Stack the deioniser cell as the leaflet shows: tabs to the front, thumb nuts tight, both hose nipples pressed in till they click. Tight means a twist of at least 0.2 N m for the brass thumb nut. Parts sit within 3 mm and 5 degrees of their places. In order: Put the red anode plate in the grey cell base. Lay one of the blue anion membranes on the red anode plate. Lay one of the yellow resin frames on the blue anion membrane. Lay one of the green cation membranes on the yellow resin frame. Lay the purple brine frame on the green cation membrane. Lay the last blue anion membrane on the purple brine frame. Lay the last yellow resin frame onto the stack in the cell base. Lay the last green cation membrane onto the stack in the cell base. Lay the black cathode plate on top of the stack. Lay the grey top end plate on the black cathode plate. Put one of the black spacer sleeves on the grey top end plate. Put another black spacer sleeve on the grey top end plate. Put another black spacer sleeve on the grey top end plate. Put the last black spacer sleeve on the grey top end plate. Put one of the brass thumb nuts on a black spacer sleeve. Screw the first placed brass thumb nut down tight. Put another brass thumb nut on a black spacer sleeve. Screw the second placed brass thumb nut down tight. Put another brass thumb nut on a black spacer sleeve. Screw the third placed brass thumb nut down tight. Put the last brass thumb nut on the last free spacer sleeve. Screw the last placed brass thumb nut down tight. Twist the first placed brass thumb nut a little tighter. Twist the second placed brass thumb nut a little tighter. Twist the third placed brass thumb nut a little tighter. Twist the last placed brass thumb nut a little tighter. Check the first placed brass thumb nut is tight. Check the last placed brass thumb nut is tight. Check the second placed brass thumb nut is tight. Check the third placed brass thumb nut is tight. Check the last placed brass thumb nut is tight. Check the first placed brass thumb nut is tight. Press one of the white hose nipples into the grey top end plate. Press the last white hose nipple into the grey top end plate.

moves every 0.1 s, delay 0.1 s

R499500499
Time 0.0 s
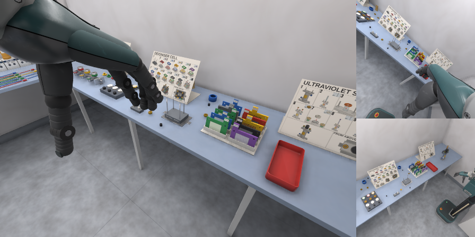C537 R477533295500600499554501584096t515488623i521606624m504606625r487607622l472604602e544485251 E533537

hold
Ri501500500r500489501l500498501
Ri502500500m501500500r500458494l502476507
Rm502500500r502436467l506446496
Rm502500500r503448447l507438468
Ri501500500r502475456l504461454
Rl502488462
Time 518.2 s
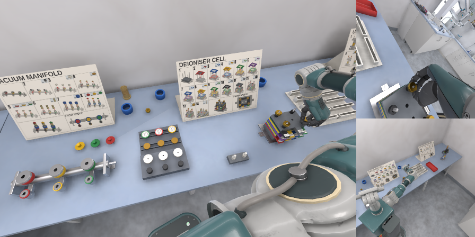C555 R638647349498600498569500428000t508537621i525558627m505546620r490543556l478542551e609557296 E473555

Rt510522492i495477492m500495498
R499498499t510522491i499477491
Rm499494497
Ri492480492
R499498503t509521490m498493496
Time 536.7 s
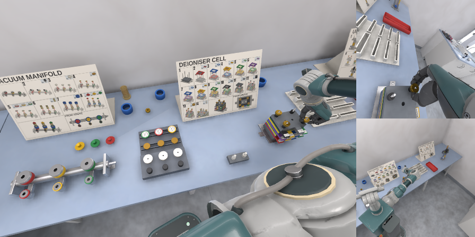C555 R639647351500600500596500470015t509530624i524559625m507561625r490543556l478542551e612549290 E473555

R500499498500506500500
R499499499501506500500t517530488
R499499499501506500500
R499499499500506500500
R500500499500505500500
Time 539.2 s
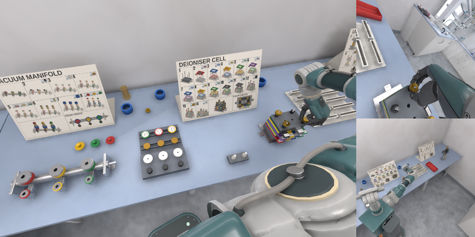C555 R638646351500600500573500431016t513530624i525560625m507560625r490543556l478542551e609556296 E473555

Rt516530487i496484493
R500499499500500500500t511520493i497489496m499491496
R500499499500496500500t503505499i499497499m500498499
R500499499500493500500t500499500i501501500m500501500
R499499499500491500500t501499500i501502500m500502500
R499499498500490500500t501499500i500502500m500502500
R499499498500490500500t501498500i500502500m500502500
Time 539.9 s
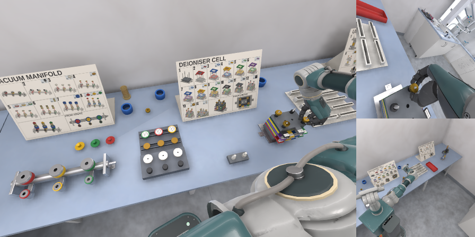C555 R638646351500600500579500439020t512528624i525562625m507562625r490543556l478542551e610554294 E473555

R499498498500491500500t501494500i500507500m500507500r500499502l500499501
R499497499t502493500i499508500m500508500r500498506l501497503
R499493499t502496500i499507500r500499505l500499504
R499486499r500499503l500499503
R499478498t501501500m499501500r500500502l500499505
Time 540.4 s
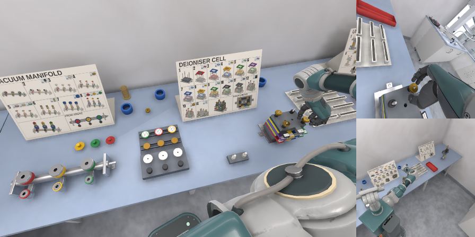C555 R638645350500600500585500447035t514521624i524571625m507571625r490541561l478540554e611552292 E473555

R499472498r500500502
R499473498r500500502l501499504
R499483499r500500502
Rr500500502
Rr500500502
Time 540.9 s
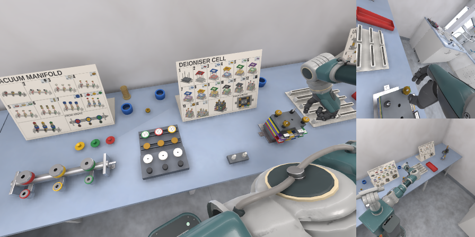C555 R638634351500600500585500447035t515522624i524571625m506571625r490541564l479539559e612548289 E473555

Rr500500502
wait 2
R500499498
hold
R500499498
R500499498
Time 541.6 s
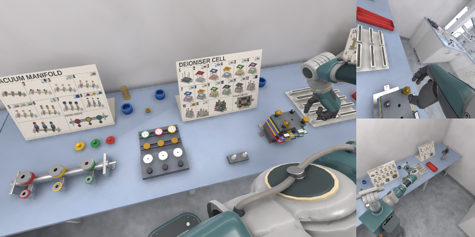C555 R639635350500600500585500447035t515522624i524571625m506571625r490541566l479539559e612548289 E473555

hold
hold
R488499500501495500500t500499500i500501500m500501500
R475499502501491500500t500496500i500504500m500504500
R462498503500486500500
R455498504500483499500
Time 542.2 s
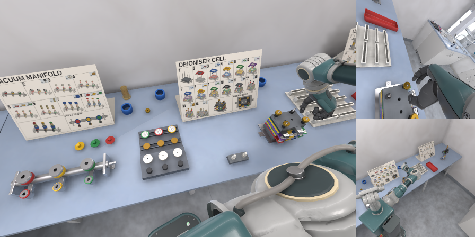C555 R630634351500600500590500456040t515519624i524574625m506574625r490541566l479539559e613546288 E473555

R450498506500481500500
R447499506500480500500
R446499506500480500500
R446499506500480500500
R446499506500480500500
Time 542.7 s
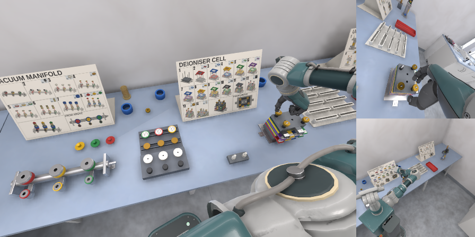C555 R605634354500600500599500489042t515518624i524575625m506575625r490541566l479539559e612548290 E473555

R446498506500480500500
R446499506500480500500
R446499506500480500500
R446499506500480500500
R446498506500480500500
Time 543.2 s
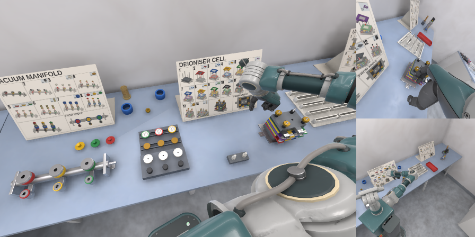C555 R579633358500600500597500524042t515518624i524575625m506575625r490541566l479539559e609556297 E473555

R447498506500480500500
R447499505500480500500
R447499505500479500500e485516518
R446499506500479500500
R446498506501480500500
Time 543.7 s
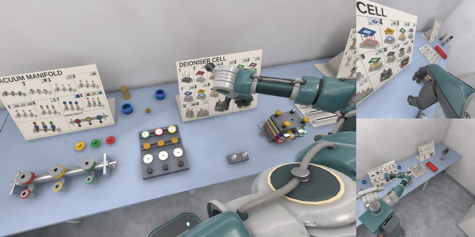C555 R555633361501600500584500554042t515518624i524575625m506575625r490541566l479539559e603564304 E473555

R446499505500480500500
R447498505500480501500
R447498506500480501500
R447498506501480500500
R446499507501480500500
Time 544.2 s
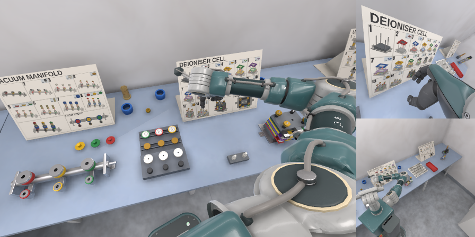C555 R526632365500600500558500581042t515518624i524575625m506575625r490541566l479539559e589575316 E473555

R446499508500480500500
R446499509500480500500e470508518
R445498511500480500500
R445498513501479500500
R445499515501480500500
